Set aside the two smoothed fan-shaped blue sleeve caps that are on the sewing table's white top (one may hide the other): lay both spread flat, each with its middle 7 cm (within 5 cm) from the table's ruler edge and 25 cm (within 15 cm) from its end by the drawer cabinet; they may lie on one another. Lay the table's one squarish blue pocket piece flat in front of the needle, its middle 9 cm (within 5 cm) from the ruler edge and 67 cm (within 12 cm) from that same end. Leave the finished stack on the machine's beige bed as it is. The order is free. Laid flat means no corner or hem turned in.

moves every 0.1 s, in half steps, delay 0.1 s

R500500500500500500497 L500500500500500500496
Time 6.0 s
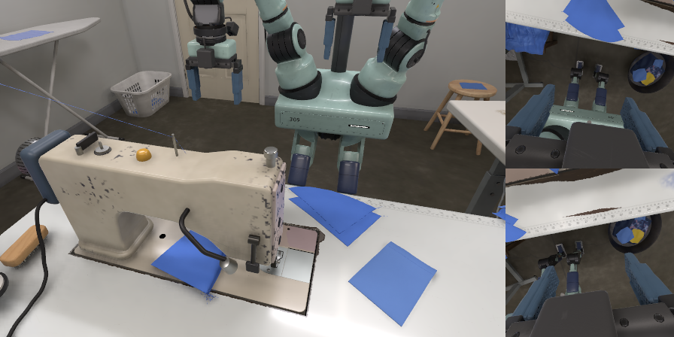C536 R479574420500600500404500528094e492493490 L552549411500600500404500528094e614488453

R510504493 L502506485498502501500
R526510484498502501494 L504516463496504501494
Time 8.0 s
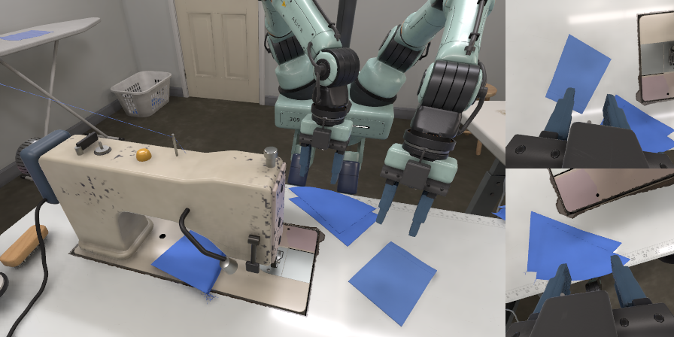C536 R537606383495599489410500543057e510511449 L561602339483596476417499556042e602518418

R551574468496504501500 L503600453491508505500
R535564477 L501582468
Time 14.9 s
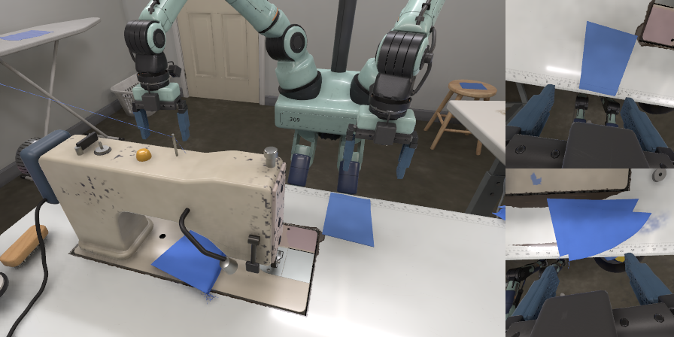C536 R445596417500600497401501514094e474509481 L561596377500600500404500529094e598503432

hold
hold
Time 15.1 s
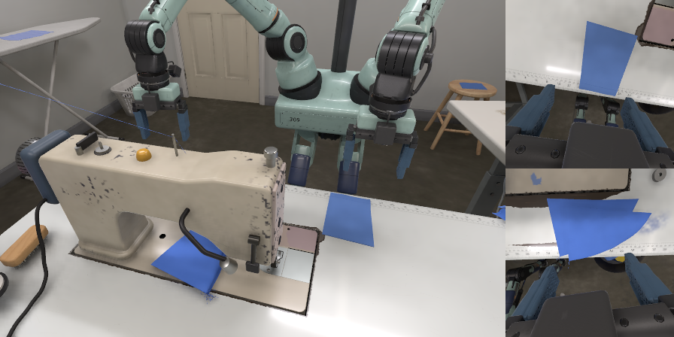C536 R445596417500600497401501514094e474509481 L561596377500600500404500529094e598503432

hold
hold
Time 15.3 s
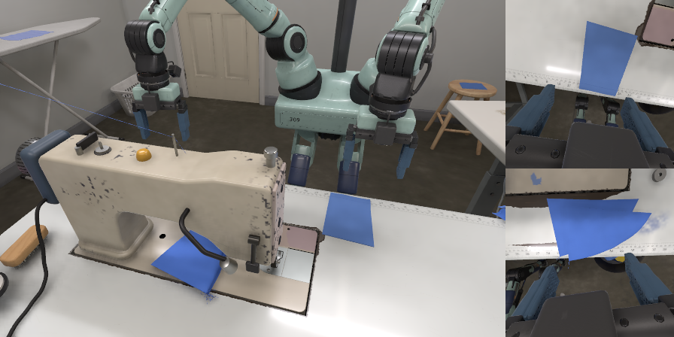C536 R445596417500600497401501514094e474509481 L561596377500600500404500529094e598503432

done
